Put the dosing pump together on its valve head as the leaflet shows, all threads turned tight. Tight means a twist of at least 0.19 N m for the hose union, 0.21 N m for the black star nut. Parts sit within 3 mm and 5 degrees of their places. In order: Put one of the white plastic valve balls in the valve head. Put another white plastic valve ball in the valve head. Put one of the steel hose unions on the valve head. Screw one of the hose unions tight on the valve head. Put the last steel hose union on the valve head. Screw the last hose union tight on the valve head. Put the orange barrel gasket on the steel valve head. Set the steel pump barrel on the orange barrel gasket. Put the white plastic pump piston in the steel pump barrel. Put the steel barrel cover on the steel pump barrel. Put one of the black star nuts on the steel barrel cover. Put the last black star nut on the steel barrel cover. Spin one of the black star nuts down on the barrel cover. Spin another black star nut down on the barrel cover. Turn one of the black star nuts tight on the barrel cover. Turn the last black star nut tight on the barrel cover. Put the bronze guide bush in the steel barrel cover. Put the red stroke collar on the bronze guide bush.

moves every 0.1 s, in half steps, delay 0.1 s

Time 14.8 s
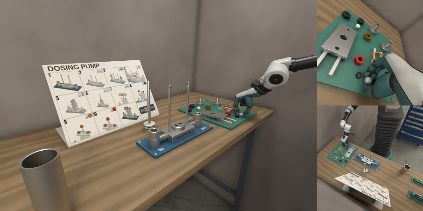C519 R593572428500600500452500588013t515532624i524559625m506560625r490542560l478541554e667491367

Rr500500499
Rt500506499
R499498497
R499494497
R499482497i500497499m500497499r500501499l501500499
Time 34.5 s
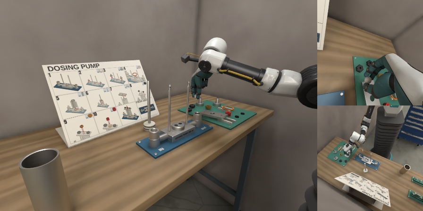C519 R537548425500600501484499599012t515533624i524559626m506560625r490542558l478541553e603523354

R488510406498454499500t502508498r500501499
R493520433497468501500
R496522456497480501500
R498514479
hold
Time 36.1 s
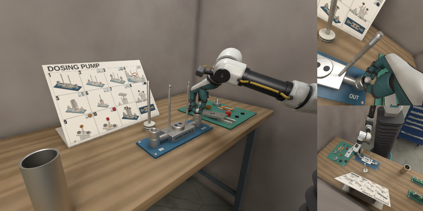C519 R534558404500600500451500587012t515532625i525559626m506560625r490543557l478541553e610529338

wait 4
R498498499
hold
hold
hold
Rt501504499i499497499m500498499
R499496497501498498500t500501500i500499500m500499500
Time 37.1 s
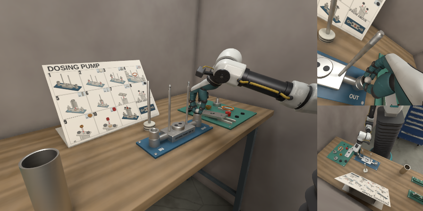C519 R534558404500600500451500587012t515532625i525559626m506560625r490543557l478541553e610529339

Rt500498500i500502500m500502500
R498494499500500500500t500496500i500505500m500505500
R500484500t500490500i500512500m500511500r500500502l500500502
R502472505t500479499i499521499m500520499r500498504l501498503
R507472523500496500500t500484500i499518500m500517500r500500504l501498503
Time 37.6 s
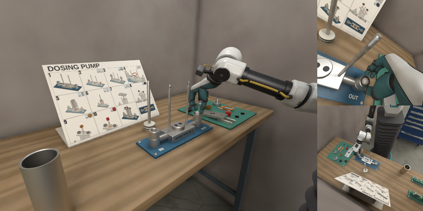C519 R534556405500600500451500587028t515525625i525568626m507568626r490542559l478541554e610529339

R516480547498492499500r500498505l501499503
R525486575497486497500i500503500r500499505
R532486598495480496500l500500502
R537486611495472496500l500500502
R543488614495466496500
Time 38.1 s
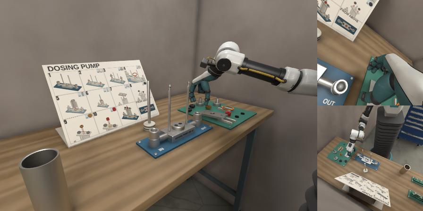C519 R540552421503600497441504581056t515511625i524582626m507582625r490540566l479539558e618522357

R550490611496462498500l500500501
R557494605498460499500
R571502596500464500500
R581508588501468503500
R589514580502476505500
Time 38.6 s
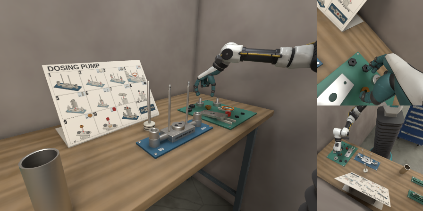C519 R553552446506600496420507560056t515511625i524582626m507582625r490540566l478539559e629503379

R590516576504482506500
R585520569506488507500
R573520557504492506500
R549520538503496503500
R525516518
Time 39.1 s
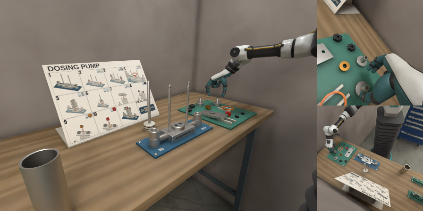C519 R576558467501600499412501547056t515511625i524582626m507582625r490540566l478539559e633491386

R507510503502500501500
hold
R502498496
hold
hold
R502516496
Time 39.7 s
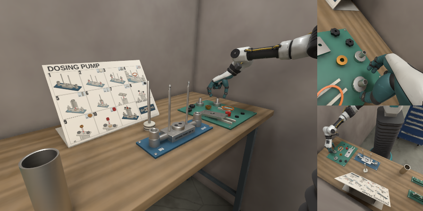C519 R578560468500600500412500547056t515511625i524582626m507582625r490540566l478539559e631492387

R502536495
R501546494
R500540496500500500500
R500530496
R500522496
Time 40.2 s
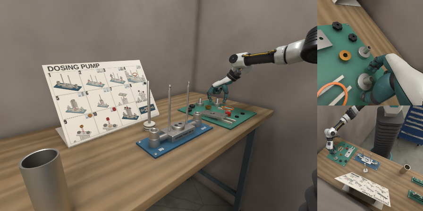C519 R578568468500600500412500547056t515511625i524582626m507582625r490540566l478539559e625495386

R500510496500500500500
R500500496
hold
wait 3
R502494492
hold
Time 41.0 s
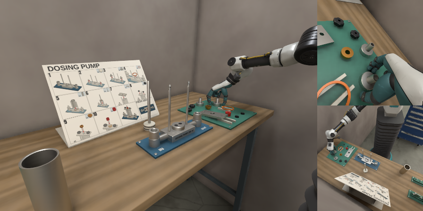C519 R578572468500600500412500547056t515511625i524582626m507582625r490540566l478539559e621496386

hold
R500494496
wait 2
Rt500511500i500488500m500488500
hold
Rt500511500i500487500m500487500
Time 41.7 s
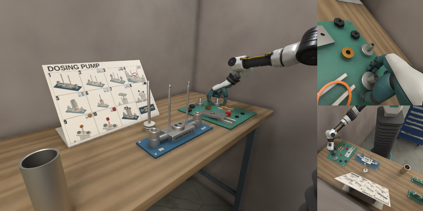C519 R578572468500600500412500547051t515513625i524579626m507580626r490540566l478539559e622496386

Rt500500499i500496499m500499499
Rt500509498i499496499m500496498r500500499
Rt501519496i499493498m499493497r500500497l501501498
Rt502526494i498490498m499490497
Rt502524494i499489497r500500497l501501497
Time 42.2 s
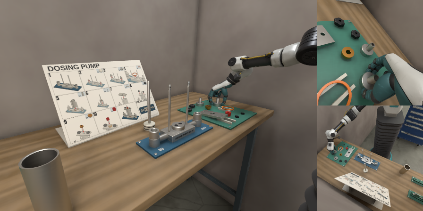C519 R578572468500600500412500547037t515519624i524571626m506572625r490540564l479539558e622496386

R498484495t502524494i499488497m500488497r500500497
R499470493i499487497l500500498
R490456484500494500500r500500497l500500498
R476446471500484500500
R457438454499474497500i498488497r500501497l500501498
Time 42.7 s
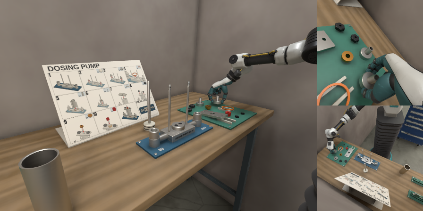C519 R577567466500600500411500545036t515520624i524571626m506572626r490540560l479540554e626495386

R441432436499464497500
R430432422500456500500r500501498l500501498
R425434413499450502500
R427440410499448502500r500501498l500501498
R429446406499446502500
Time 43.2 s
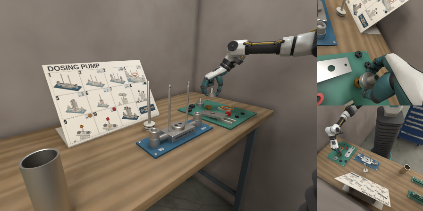C519 R561552449501600500401501511036t515520624i524571626m506572626r490541557l478541552e634491386

R433450401499446502500
R435450398498446504500
R438452395497448501500
R441452394497448501500
R447454394500450500500
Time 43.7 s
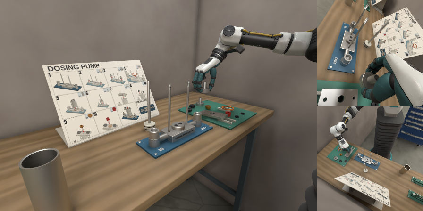C519 R545540425500600500406500466036t515520624i524571626m506572626r490542556l478542551e629494386

R454456404500456500500
R462464419500464500500
R471472438498474499500
R484494462498484499500
R493522481
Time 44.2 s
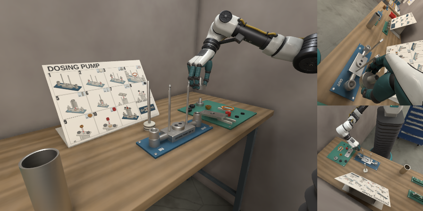C519 R535532405500600500421500438036t515520624i524571626m506572626r490542556l478542551e618502382

R499554493
R501582498
R501584498
R502568496
R499540497
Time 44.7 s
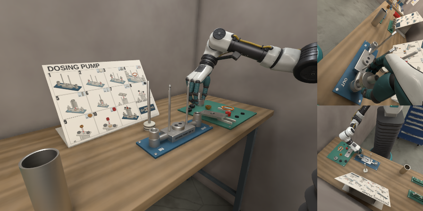C519 R534549404500600499423500437036t515520624i524571626m506572626r490542556l478542551e614509376

hold
R501500498
hold
hold
hold
hold
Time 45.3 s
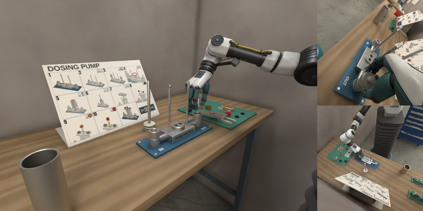C519 R534553404500600499422500437036t515520624i524571626m506572626r490542556l478542551e613511374

R501496498
R500496500
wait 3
R500506496503500503500
R501516494506500507500
R503522493
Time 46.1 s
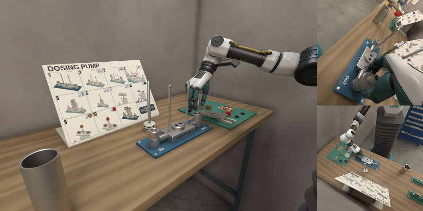C519 R534553404499600500422499437036t515520624i524571626m506572626r490542556l478542551e613511373

R502520495
R501518498
R499516497
R499508497502510501500
R499500497502526501500
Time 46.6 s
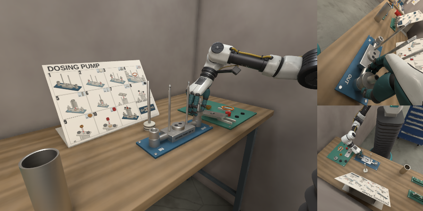C519 R535559404497600502422499437036t515520624i524570625m506572626r490542556l478542551e614513371

R499496497500550500500
R499498497500572500500
R499498497500590500500
R499498497502600501500
R499498497502606501500
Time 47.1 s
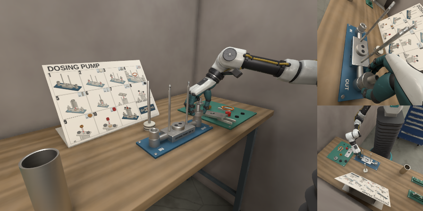C519 R534559404499600503401499488036t515520624i524570625m506572626r490542556l478542551e624516366

R499498497500608500500t503524494m500487495r500501500
R498498499500608500500
R498498499501610498500
R499498497501612498500
R501498498501612498500
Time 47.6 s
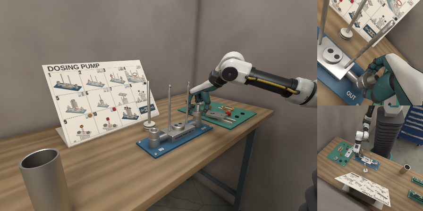C519 R534559404501600503431499572036t515520624i524570625m507572625r490543556l478542551e618527344

R501498498501612498500
R501498498501612498500
R501498498501612498500
R501496498501610498500
R502496496499578497500
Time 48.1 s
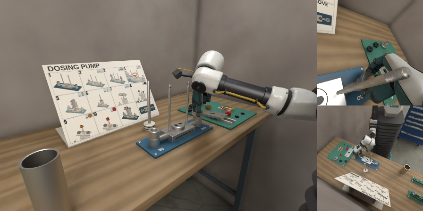C519 R534560405502600501510499599036t515520624i524571625m507572625r490543556l478542551e594529332

R500496496501536498500
hold
R502496496500500500500
hold
R500496496
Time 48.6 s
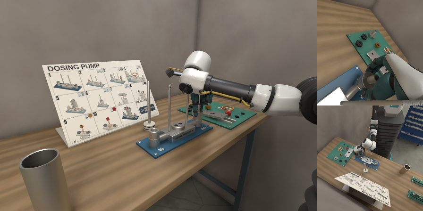C519 R534560405503600500543498590036t515520624i524571625m507572625r490543556l478542551e585526334

R500496496499498502500t502514497i499492498m499492497
R502496495500496504500t500502500i500499500m500499500
R502496495499486506500t500498500i500502500m500501500
R502496495500466504500t500496500i500503500m500503500
R502498496499440502500t499496500i500503500m500503500
R502498496500412500500
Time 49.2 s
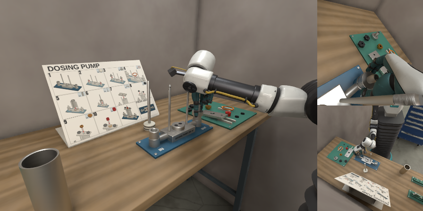C519 R534559404500600500534500594041t516518624i525574626m507575626r490543556l478542551e589527333

R501498498500392500500t500499500
R501496498500382500500
R500496500500380500500i499501500r500499502l500499502
R501496498499382502500t500501500r500497503l500499503
R499496497499386502500r500497504
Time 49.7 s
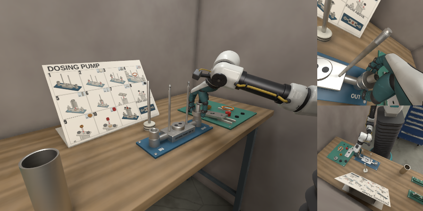C519 R535560404501600500448501585046t515516624i524576626m507577626r490543556l478542551e611529338

R499496497499388502500r500499505l501498503
R498494499499390502500r500500504l501498503
R498496499499394502500m499500500l500499502
R498496499499396502500r500500502l500500502
R498496499498394499500r500500502
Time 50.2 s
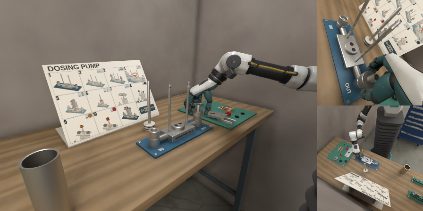C519 R535560404501600501400500507045t515517624i524577626m507577626r490540563l478539556e625518361

R498494499498392499500r500500502l501500502
R498492499497412501500r500500502
R499494497497454501500l500500502
hold
R502496496500498500500l500500501
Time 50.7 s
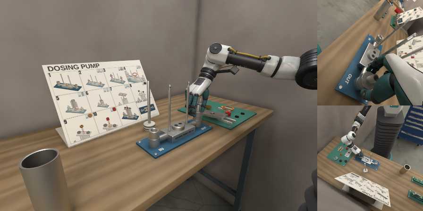C519 R534560404500600500422500437045t515517624i524577626m506577626r490540566l479539558e612513371

hold
hold
R499498497500502500500t500506500i500494500m500494500
Rt500510500
R501498498500504500500t499500500i500494500m500494500
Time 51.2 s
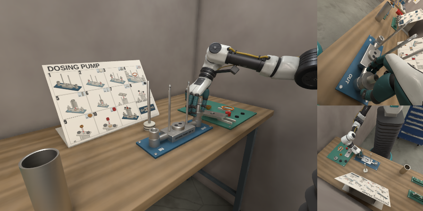C519 R534559404500600500423500437043t515517624i524575626m506576626r490540566l479539559e612513371

R499496497500510500500t500502499i500498499m500499499
R499496497500532500500t501514497i499492498m500493497r500500499l500500499
R500498500500558500500t503528493i499487497m500488496r500500497l501500497
R501498498500582500500t504536488i498483495m500484494
R501496498500596500500t504535489r500500497l501501497
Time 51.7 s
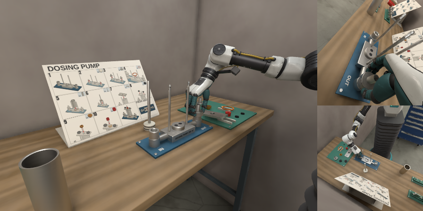C519 R534560404500600500411500455037t515519624i524571625m506572625r490540565l479539558e618514370

R501496498500604500500i497483495m499483494r500500497l500500498
R499496497502606501500l500500498
R499496497502606501500r500500497l500500498
R499496497500606500500
R501496498500610500500i498482495r500501497l500501498
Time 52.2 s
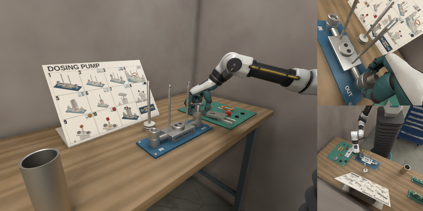C519 R534560404500600500408500539036t515521624i524571625m506572625r491540560l479540554e624523354

R501496498501614498500
R501496498501616498500
R500498496501618498500r499501499l500501499
R500496496501618498500
R500496496499618497500
